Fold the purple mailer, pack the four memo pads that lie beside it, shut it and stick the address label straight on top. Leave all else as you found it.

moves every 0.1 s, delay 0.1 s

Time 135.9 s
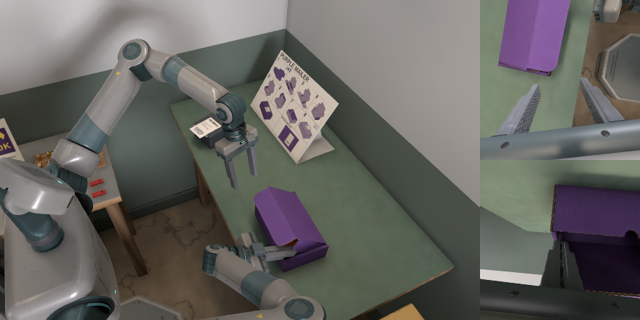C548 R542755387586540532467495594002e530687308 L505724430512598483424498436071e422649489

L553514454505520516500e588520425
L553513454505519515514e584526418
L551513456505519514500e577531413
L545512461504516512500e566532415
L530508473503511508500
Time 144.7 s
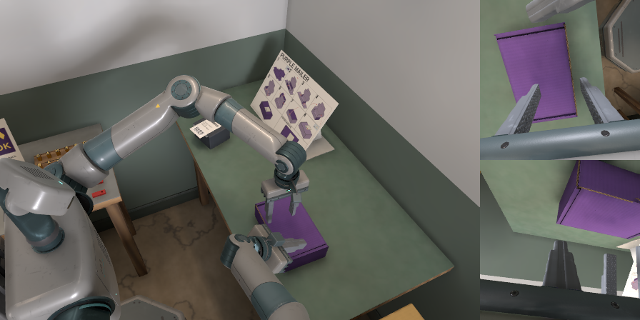C548 R546737384570558542449500586000e525665282 L531738409499600500407499464070e460656453

B500493552
B500491562
B501491565
B501492562
B500493552
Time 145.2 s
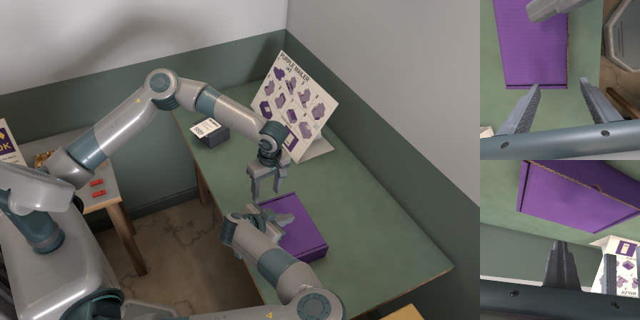C548 R538737409561558553434500575000e536665305 L519738431499600499415499448070e441656462

B500495537
R498498499 B500497519
hold
hold
hold
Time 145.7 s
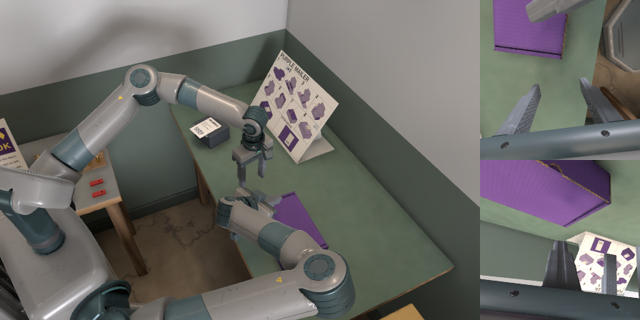C548 R531737424555558560426500568000e540665321 L509738444499600499421499439070e429656466

hold
R506500498491491501500 L488503512504500495489
R514500496482483502500 L477507525508500489474
R521499493474475503500 L464510538513499484500e448480533
R521498492472472504500e483454477 L456511545515499480493e439477534
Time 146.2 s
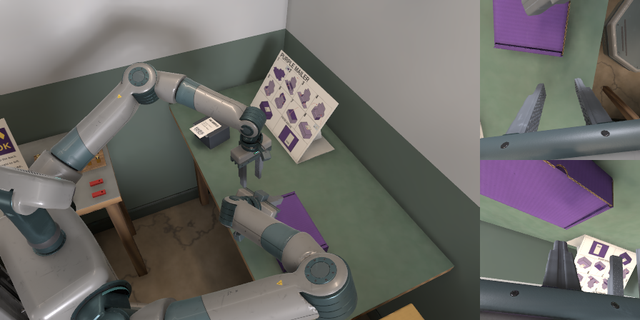C548 R533737424551562559422504563000e540662318 L508740446502600503421504439044e425655469

R521496492473472504500e477448490 L454512546516499480500
R521495493474473504500e479456501 L456512544515500480500
R522494493476474503500e490480505 L458511542514500481500
R523495493475475503500e503507507 L458511542514500482500e444510533
R522497491475474504500e512526511 L458510543515500481500e442526538
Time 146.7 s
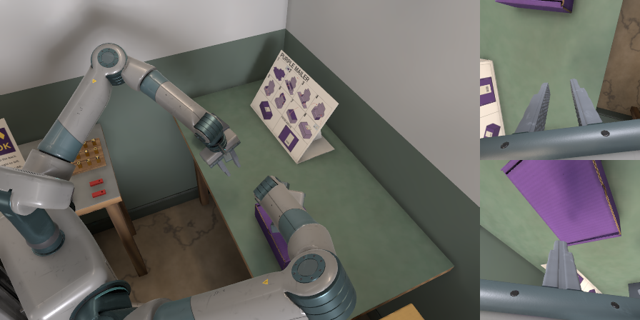C548 R542737421529584546406518528000e533646312 L491744463528593523427536442037e402647480

R523498488472472504500e512529521 L457511547516499480500e436545544
R524498487470470505500 L458511553517499478500e430557544
R524496486469469505500 L459510558517499477500e424570541
R523495487470469505500 L461509562518499477500e417576536
R517495490478477503500 L460508563518499477500e416575525
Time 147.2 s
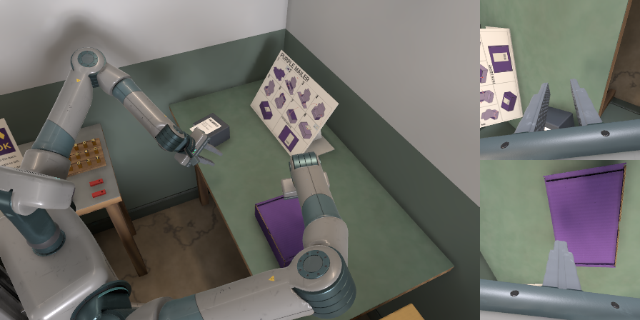C548 R552736417513597520402516486000e536654319 L475749482550576542441565452037e376662495

R510497493487486502500 L457508561519499476500e412575515
L451508555519499476500e405575505
L444507548519499476500
L438508541520499477500
R500499499 L437508536519499477500
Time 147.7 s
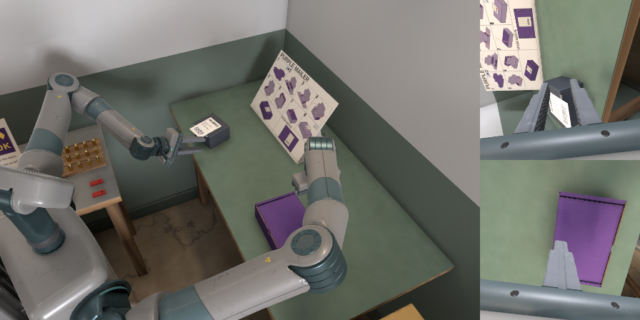C548 R556735414507600503407508464000e535656329 L458753504568546557465589470037e342690501

L457513533516499482500
L483516532511500487500
L501514525e507511501
Le511505503
L504503506502500499500
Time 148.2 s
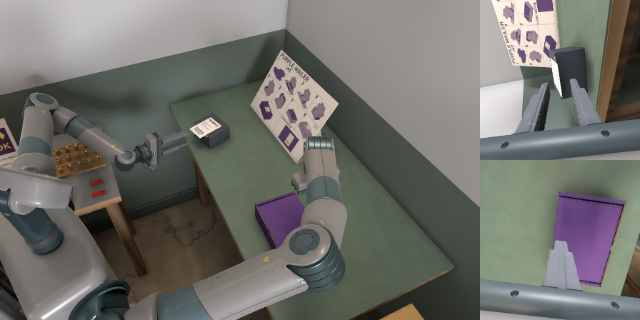C548 R556735415507600503407508464000e535656329 L444758518575518564487598488037e322704496

hold
hold
hold
hold
hold
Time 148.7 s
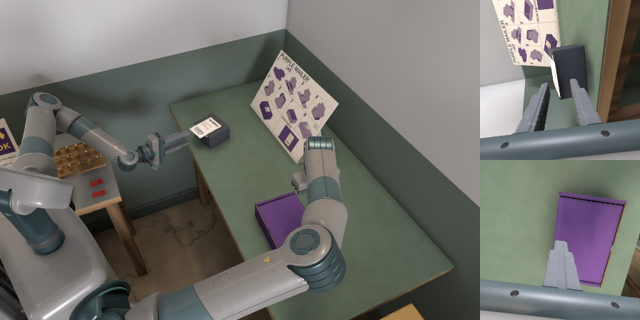C548 R556735415507600503407508464000e535656329 L445759520575516564488599489037e324704496

R501499498
R501500497 L500499498
hold
R501500498
hold
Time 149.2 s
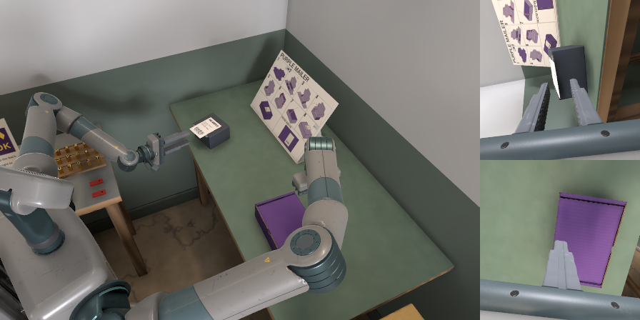C548 R557735414507600503407508464000e535656329 L445759520575517564487599489037e324705496

hold
hold
L511498508
L521498516
L527498521
L525499519
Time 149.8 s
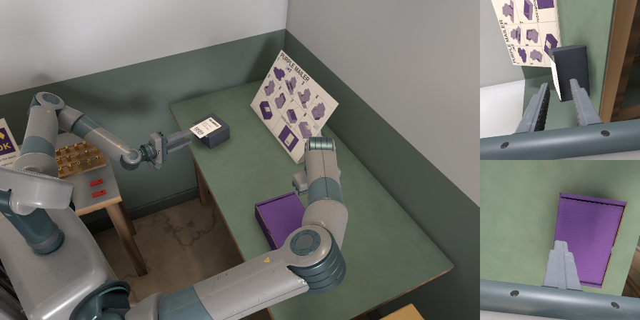C548 R557735414507600503407508464000e535656329 L448759522575516564488599489037e326705497

L516498513
hold
hold
hold
hold
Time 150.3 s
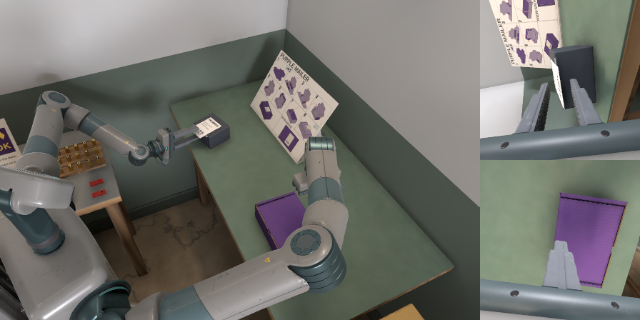C548 R557735414507600503407508464000e535656329 L453759527575517564487599489037e331705499

L500499499500500500463
hold
hold
hold
L500494498
L500479498
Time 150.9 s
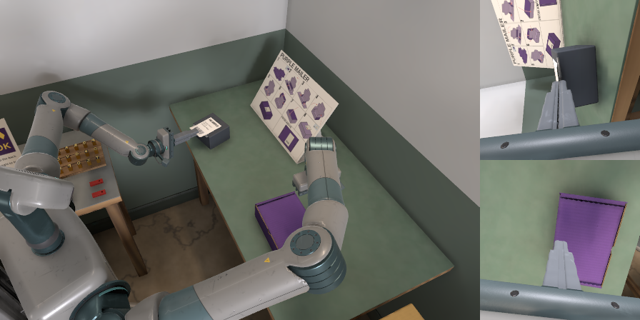C548 R557735414507600503407508464000e535656329 L454758527575515565488599490000e331705499

L503463494e494481500
L508450486500501500500e498476501
L517454473500502500500
L529468459500504500500
L539483447500505500500
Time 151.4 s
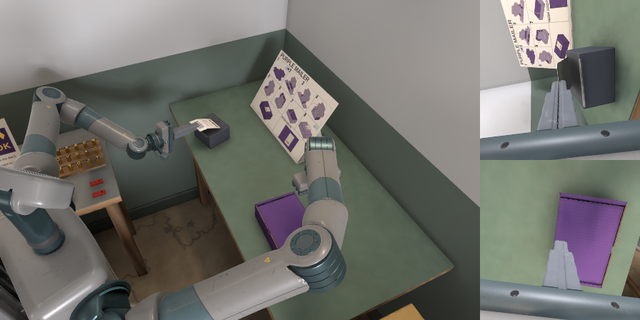C548 R557735414507600503407508464000e535656329 L455746524575516564488599489000e330699499

L544493441500505500500e560499511
L545496437500505500500e568500509
L544497436500505500500e571502506
L544497436500505500500e574504502
L544497436500505500500e575507498
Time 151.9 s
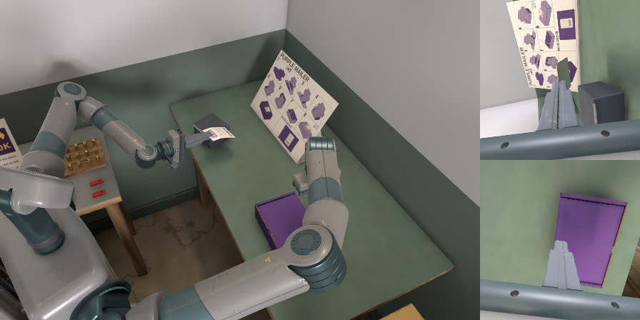C548 R557735414507600503407508464000e535656329 L472742503579517559487599490000e350698502

L544497436500505500500e575506495
L544497435500505500500e577507490
L543497435500505500500e576508486
L542497435501505500500e575508482
L542498434500505500500e574508478
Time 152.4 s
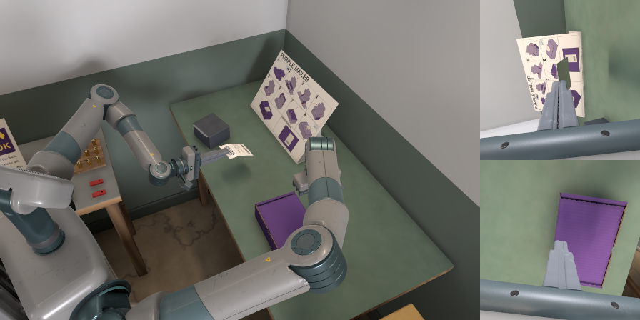C548 R557735414507600503407508464000e535656329 L491741477583517553486599491000e385701500

L541497434500506500500e570509474
L540497434500506500500e568507471
L539496434500506500500e565508467
R499499499 L539498433500505500500e565507464
L539497433500505500500e562508461
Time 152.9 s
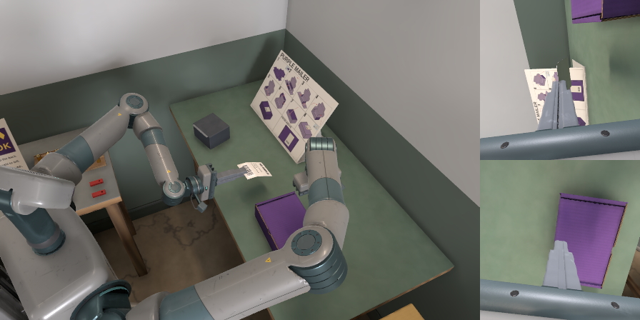C548 R557735414507600503407508464000e535656329 L505741455586517548485599492000e406703492

L540498433500505500500e559507459
L540497434500506500500e555506456
L540496435500506499500e551506455
L540497435500506499500e548506453
L539500436500505499500e544507454
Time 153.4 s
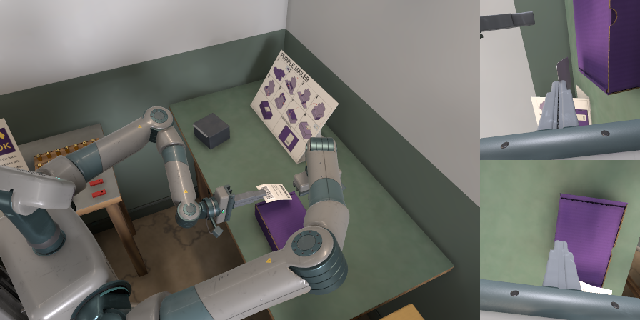C548 R557735414507600503407508464000e535656329 L523740428590517541485599493000e433706473

L538505437500505500500
L528518447500505500500
L514532463
L500540480500502500500e507530483
L493540491e501528491
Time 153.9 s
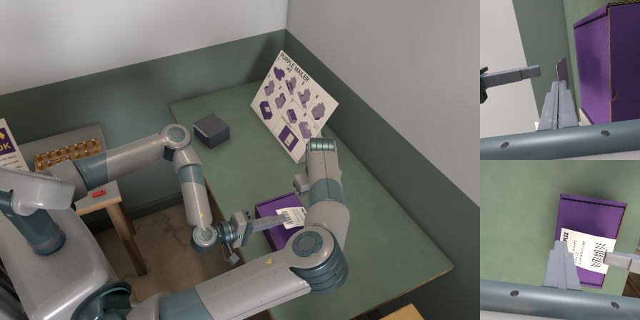C548 R557735414507600503407508464000e535656329 L536744408592517537485599494000e444710460

L492530496e499521495
L494518498e499512498
hold
hold
hold
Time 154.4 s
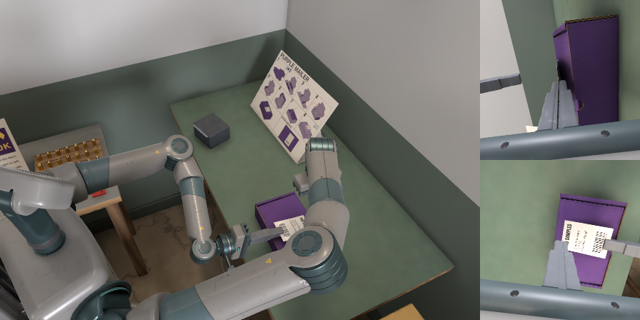C548 R557735414507600503407508464000e535656329 L534756406592517536484599494000e445718457

hold
hold
hold
L498499501
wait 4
R498513500
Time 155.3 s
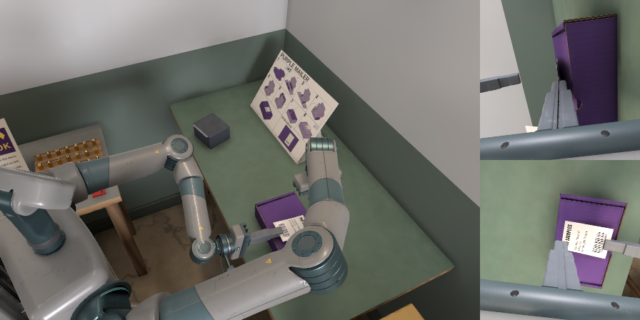C548 R557735414507600503407508464000e535656329 L534756406592517536484599494000e445718457

R498527501
R498544501
R498552501
R498550501
R498543501
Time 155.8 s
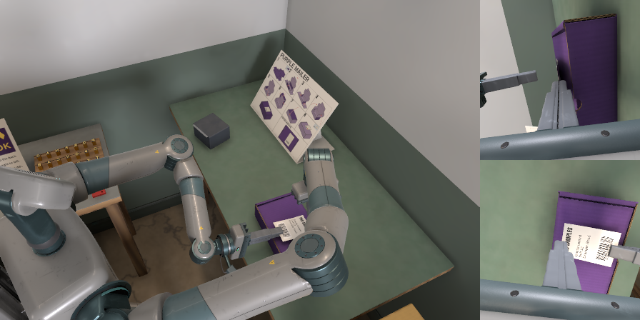C548 R557748414507600503407508464000e537661330 L534756406592517536484599494000e444718457

R498533500 L498498500
R498524500e502511507
R498515500e501507506
hold
hold
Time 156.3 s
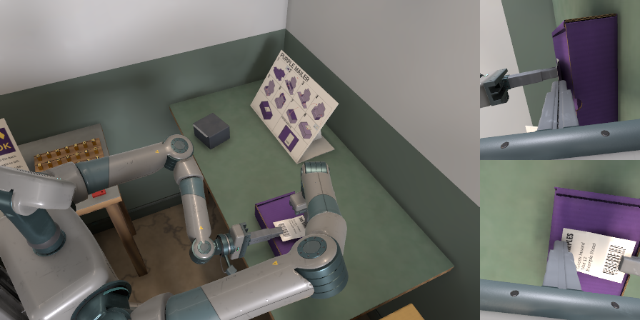C548 R557760414507600503407508464000e539667332 L534756406592517536484599494000e444718457

R499502500 L499499500500500500513
L499498500
L499497500
hold
L499497500
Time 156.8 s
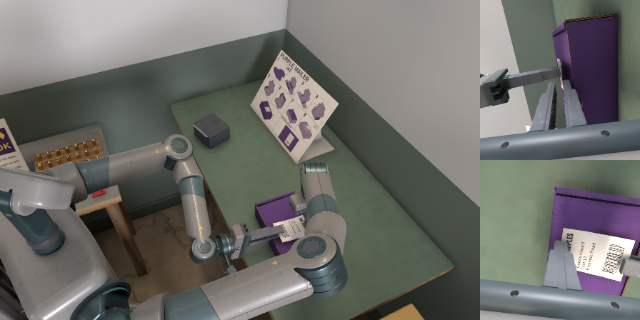C548 R557760414507600503407508464000e539667332 L534755406592517536484599494013e444718457

hold
hold
hold
L492499498
L486499495
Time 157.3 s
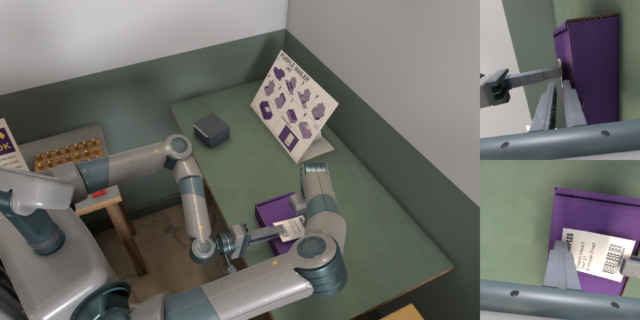C548 R557760414507600503407508464000e539667332 L534755406592517536484599494013e445717457

L481500493
L481501494
L486506496
L492510498
L496510499
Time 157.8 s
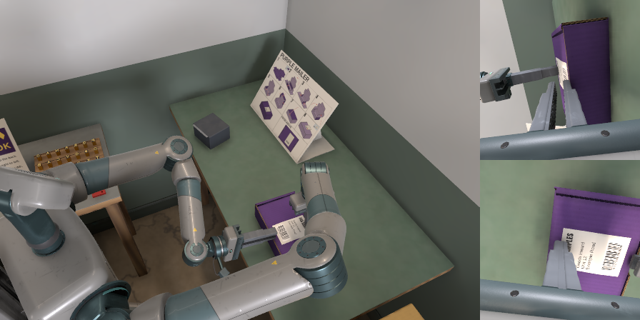C548 R557760414507600503407508464000e539667332 L528756404592517536484599494012e444719457

R498502500
R493502498
R487502496
R481502493
R478503492
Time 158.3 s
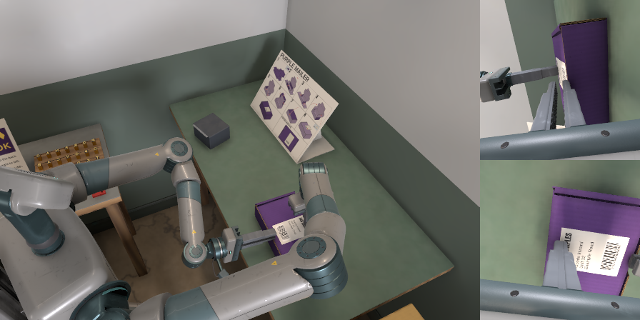C548 R556760414508600504407509464000e539667331 L528756404592515536486599495011e444721457

R476503491
R476503491499500501500
R476503491
R476503492
R476502492
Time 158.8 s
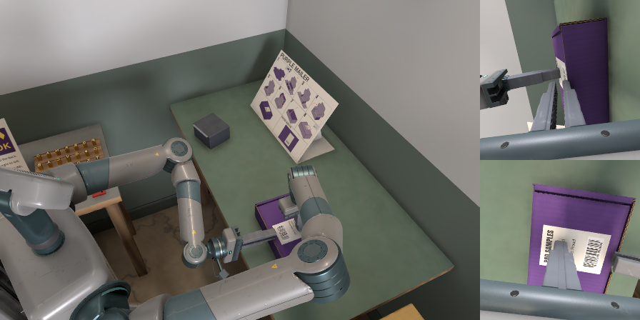C548 R548760411509600503407509464000e539664329 L528756404592514536487599495011e444721457

R476502492
R476502491
R477502491
R477502491
R477502492
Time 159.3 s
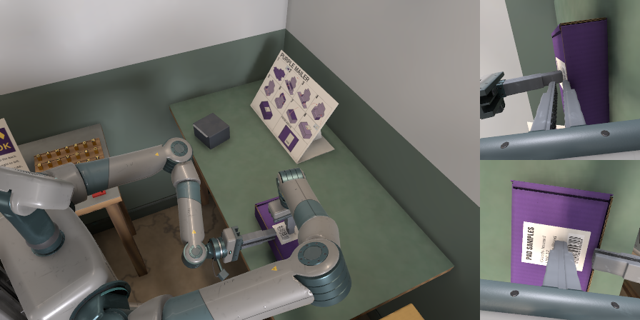C548 R540760408509600503407509464000e538663326 L528756404592514536487599495011e444721457

R477502492e499497500
R478503492e498495500
R483503494e499497501
hold
R496502499
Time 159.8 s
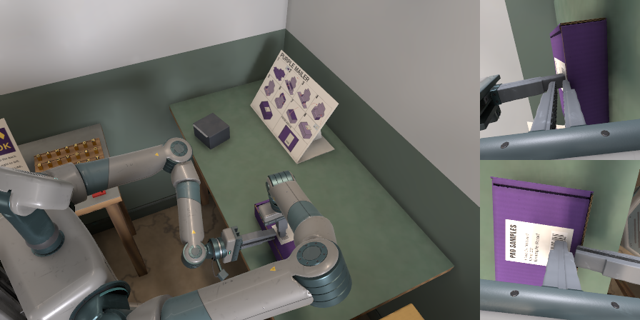C548 R533760405508600503407509464000e538660325 L527756404592515536486599495011e444721457

R500500501
R503490501
R505477501500500500526 L499505500
R510459497500500500500 L497497500
R515447493500500500540 L493488501499500504500e500485506
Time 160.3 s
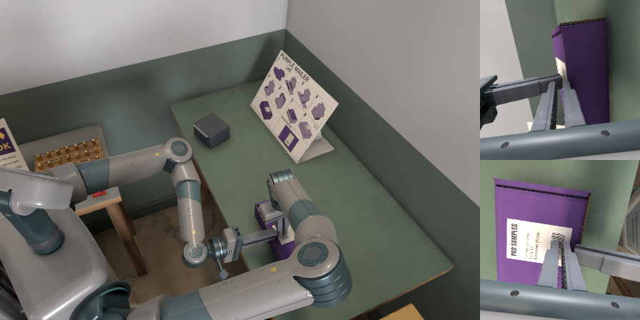C548 R534757405508600503407508464021e538660325 L528756404592515536486599495011e444721457

R518440488500500500530 L483480507496500510500
R518437484500500500533e492476476 L472475516494500516500
R518439483 L460474522492500521500
R516446486 L452476524491500523540
R512463490 L452479523492500523540
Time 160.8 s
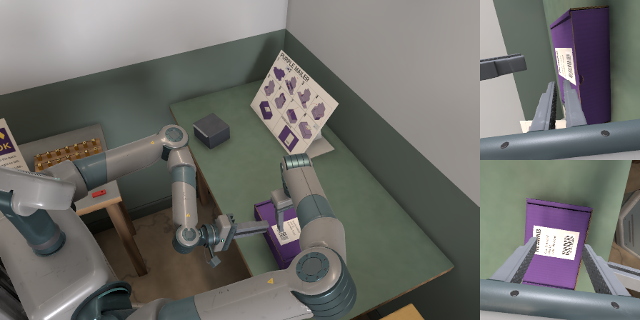C548 R542733400508600503407508464080e535650314 L517748409587535534467594487031e439710467

R507479494 L457482520492500521539
L469488514494500515500
L482493508497500509500e488486513
Le495493505
hold
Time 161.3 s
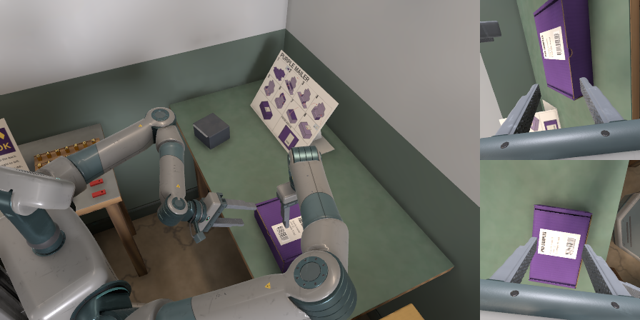C548 R544728399507600503407508464080e534649312 L506744414579553531450585481070e432703474

hold
hold
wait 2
R497499501
R496498502
hold
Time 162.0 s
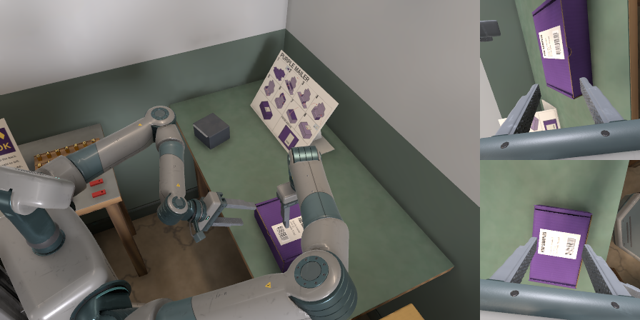C548 R544728399508600503407508464080e534648312 L506744414578554531450584481070e432702475

hold
hold
hold
R499499500
hold
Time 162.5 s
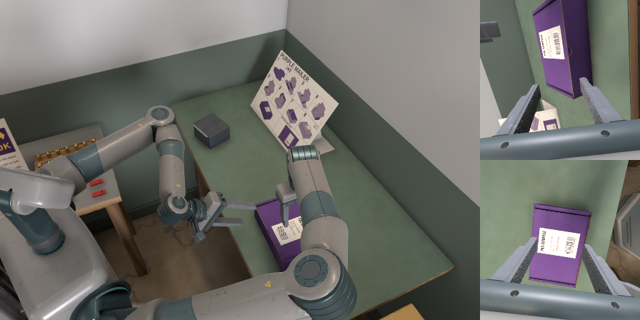C548 R544728399508600503407508464080e534648313 L506744414578554531450584481070e432702475

hold
hold
hold
hold
hold
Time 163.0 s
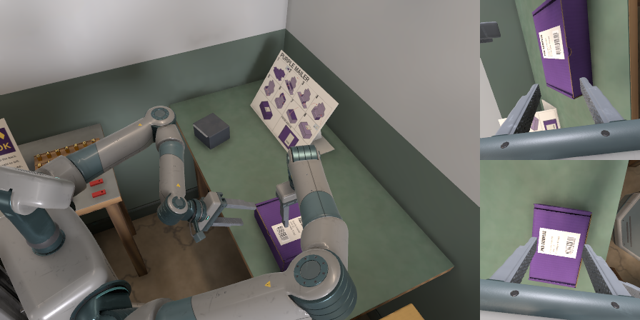C548 R544728399508600503407508464080e534648313 L506744414578554531450584481070e432702475

done
